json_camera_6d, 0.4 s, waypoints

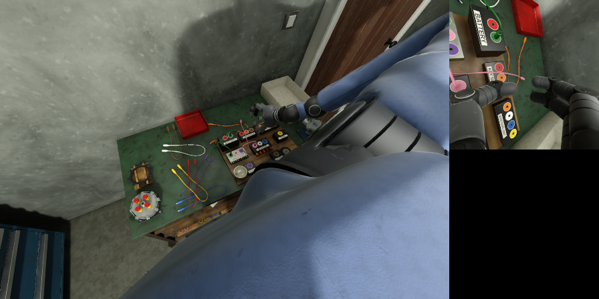R 161 -173 969, -49 -7 87, -10 -99 -13, 23, tips 0 -23 158, 15 22 160, -15 22 160. Base. Head -39 58. Camera 1742, 0 -53 -85
{"arm": {"position": [0.161, -0.173, 0.969], "rotation": [-0.864, 0.149, -0.480, -0.097, -0.987, -0.131], "gripper": 0.023, "thumb": [0.000, -0.023, 0.158], "index": [0.015, 0.022, 0.160], "middle": [-0.015, 0.022, 0.160]}, "base": [0.000, 0.000, 0.000], "head": [-0.688, 1.012]}

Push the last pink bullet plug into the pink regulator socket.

{"arm": {"position": [0.146, -0.208, 0.994], "rotation": [-0.768, 0.521, -0.374, -0.540, -0.839, -0.060], "gripper": 0.022, "thumb": [0.000, -0.023, 0.158], "index": [0.015, 0.021, 0.160], "middle": [-0.015, 0.020, 0.160]}, "base": [0.000, 0.000, 0.000], "head": [-0.686, 1.012]}
